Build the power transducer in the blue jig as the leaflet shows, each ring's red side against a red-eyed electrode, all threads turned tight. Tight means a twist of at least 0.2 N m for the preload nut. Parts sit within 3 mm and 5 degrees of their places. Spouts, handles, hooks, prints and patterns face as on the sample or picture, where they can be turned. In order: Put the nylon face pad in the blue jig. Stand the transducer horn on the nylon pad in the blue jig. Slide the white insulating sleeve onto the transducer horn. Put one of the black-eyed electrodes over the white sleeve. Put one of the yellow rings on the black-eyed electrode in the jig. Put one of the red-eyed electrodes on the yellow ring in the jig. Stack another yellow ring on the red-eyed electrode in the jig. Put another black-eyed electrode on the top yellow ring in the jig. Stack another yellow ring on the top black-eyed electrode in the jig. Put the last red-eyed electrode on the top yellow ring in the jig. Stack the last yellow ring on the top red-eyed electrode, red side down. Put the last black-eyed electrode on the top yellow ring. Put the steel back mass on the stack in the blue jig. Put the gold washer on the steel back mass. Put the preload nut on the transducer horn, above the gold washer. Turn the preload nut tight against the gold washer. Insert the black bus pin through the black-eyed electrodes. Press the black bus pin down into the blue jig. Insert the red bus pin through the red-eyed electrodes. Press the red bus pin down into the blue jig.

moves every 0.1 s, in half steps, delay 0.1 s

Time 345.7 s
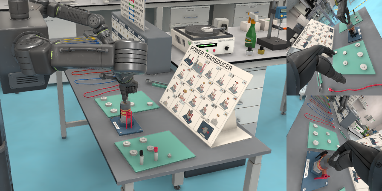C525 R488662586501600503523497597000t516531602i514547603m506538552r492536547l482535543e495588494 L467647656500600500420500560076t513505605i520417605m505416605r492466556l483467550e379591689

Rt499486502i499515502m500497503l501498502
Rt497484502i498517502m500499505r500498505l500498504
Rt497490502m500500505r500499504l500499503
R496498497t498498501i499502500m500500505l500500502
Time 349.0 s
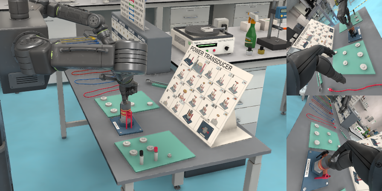C525 R488663586501600503520497598007t512525605i513552606m506536562r492534555l482533550e495588494 L467647656500600500420500560076t513505605i520417605m505416605r492466556l483467550e379591689

Rt501504499i501495499
Rt502516494i503482494m500500499r500500499l500500499
Rt504528487i506470486m500500497r500500497l500500498
Rt505536480i508463477l501500498
Ri508464478m500500497l501500498
Ri508465478m500500497r500500498l501500498
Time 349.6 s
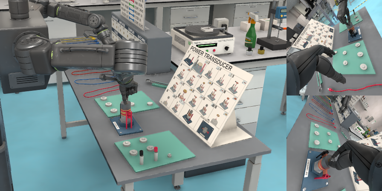C525 R488663586501600503520497598002t513528605i513550606m506537560r492534553l482533548e495588494 L467647656500600500420500560076t513505605i520417605m505416605r492466556l483467550e379591689

Rr500500498
Rt505534481m500500497r500500498l500500498
hold
Rm500500497r500500498l500500498
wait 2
R498502498500520500500m500501498r500501498l500501499
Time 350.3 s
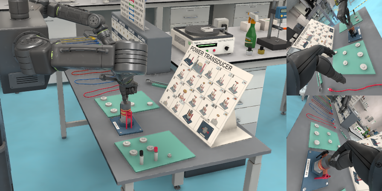C525 R488663586501600503520497598002t513529604i513550606m506537555r492534549l482533545e495588494 L467647656500600500420500560076t513505605i520417605m505416605r492466556l483467550e379591689

R498502498500538500500e502532500
R498502498500554500500
R500500498502560500500
R500500498502546500500r499501499l500501499
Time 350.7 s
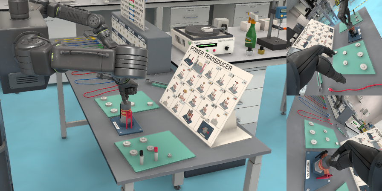C525 R487663586501600502538497592003t510529604i513550606m506538553r492535548l482534544e495591494 L467647656500600500420500560076t513505605i520417605m505416605r492466556l483467550e379591689

hold
R500500498
Rt511534481i507466479r500501499
hold
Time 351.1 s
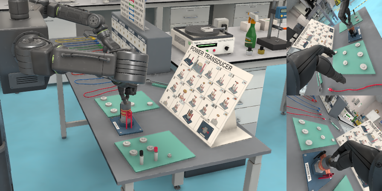C525 R487663586501600503552497585002t507529604i514549605m506538553r491535547l482535543e496595495 L467647656500600500420500560076t513505605i520417605m505416605r492466556l483467550e379591689

Rt512535481
hold
hold
Rt513535480
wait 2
Rt516535480
Rt517535480
hold
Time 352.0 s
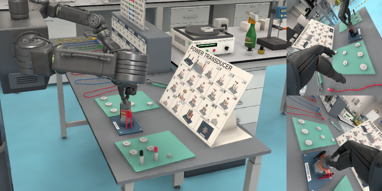C525 R488663586502600503552497585003t510528604i514549606m506538553r492536547l482535543e496596495 L467647656500600500420500560076t513505605i520417605m505416605r492466556l483467550e379591689

Rt515532483
Rt514531484
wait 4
R498502498500514500500
R498502498500526500500e504506519
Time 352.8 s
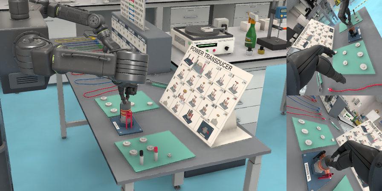C525 R488663586502600503552497585004t512527605i514549605m506538553r492536547l482535543e496595495 L467647656500600500420500560076t513505605i520417605m505416605r492466556l483467550e379591689

R498502498500536500500 Le506494499
R498502498500538500500
R498502498500530498500
hold
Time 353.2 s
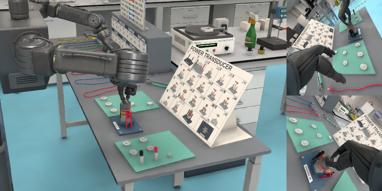C525 R488663586502600502567497574004t509526605i515548605m506538553r492536547l482535543e496596499 L467647656500600500420500560076t513505605i520417605m505416605r492466556l483467550e379591689

hold
hold
hold
hold
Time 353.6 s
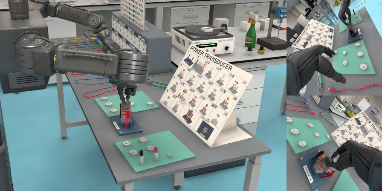C525 R488663586503600502569497572004t509526605i515548605m506538553r492536547l482535543e496597500 L467647656500600500420500560076t513505605i520417605m505416605r492466556l483467550e379591689

hold
hold
hold
R496502497500512500500
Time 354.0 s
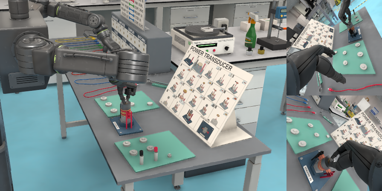C525 R488663586503600502569497572004t510526605i515548605m506538553r492536547l482535543e496597500 L467647656500600500420500560076t513505605i520417605m505416605r492466556l483467550e379591689

R496502497500522500500
hold
R498502498502514500500
hold
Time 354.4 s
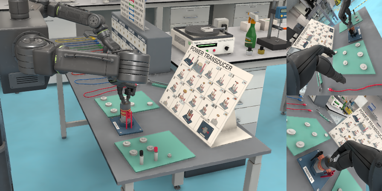C525 R488663586503600502575497566004t511526605i514548605m506538553r492536547l482535543e497598501 L467647656500600500420500560076t513505605i520417605m505416605r492466556l483467550e379591689

hold
R496502497500502500500
hold
hold
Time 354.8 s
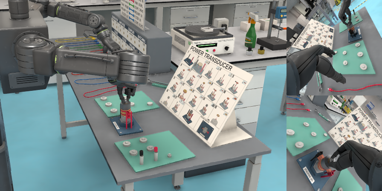C525 R488663586503600502576497565004t511526605i514548605m506538553r492536547l482535543e497598502 L467647656500600500420500560076t513505605i520417605m505416605r492466556l483467550e379591689

hold
hold
R496502497500514500500e503496517
R496502497500526500500e506484532
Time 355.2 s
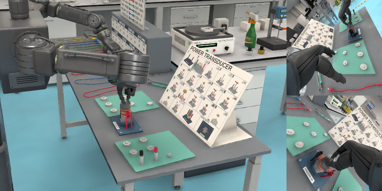C525 R488663586503600502576497565004t512526605i514548605m506538553r492536547l482535543e497598502 L467647656500600500420500560076t513505605i520417605m505416605r492466556l483467550e379591689

R496502497500536500500e505476548
R496502497500540500500e504476552
hold
R498502498502520498500
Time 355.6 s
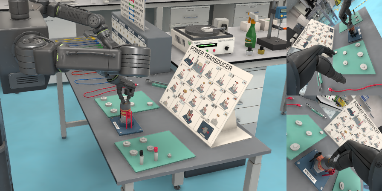C525 R488663586503600501586497551004t513526605i514548605m506538553r492536547l482535543e497595507 L467647656500600500420500560076t513505605i520417605m505416605r492466556l483467550e379591689

hold
hold
R498502498500502500500
hold
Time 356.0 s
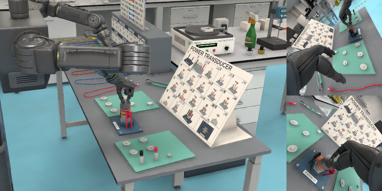C525 R488663586503600501589497546004t512526605i514548605m506538553r492536547l482535543e498594510 L467647656500600500420500560076t513505605i520417605m505416605r492466556l483467550e379590689

hold
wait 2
R496502497500516500500e501480525
R496502497500532500500e499450555
R496502497500546500500e494426580
